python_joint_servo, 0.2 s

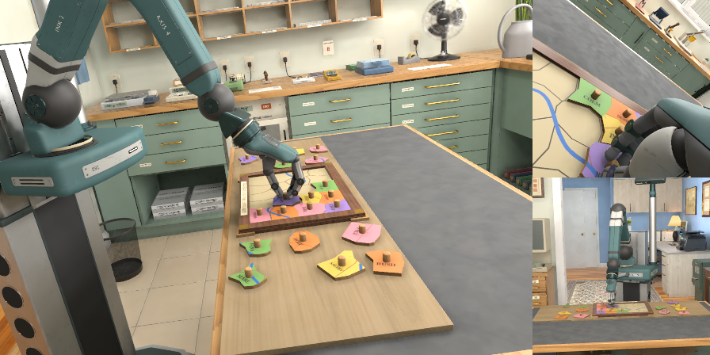R joints -8 29 128 -14 3, 541 84 42, 0 3 -100, 100 10 0, 5, tips 16 36 124, 24 55 125, 7 57 125. Torso joints 660. Camera 814 -698 377, -35 87 -34, 94 33 -12
arm.servo_j([-0.138, 0.512, 2.226, -0.246, 0.049])
arm.gripper.move(0.005)
arm.move_thumb(0.016, 0.036, 0.124)
arm.move_index(0.024, 0.055, 0.125)
arm.move_middle(0.007, 0.057, 0.125)
torso.move(0.660)

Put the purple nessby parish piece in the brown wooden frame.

arm.servo_j([-0.138, 0.521, 2.223, -0.252, 0.050])
arm.gripper.move(0.000)
arm.move_thumb(0.015, 0.039, 0.123)
arm.move_middle(0.006, 0.054, 0.124)
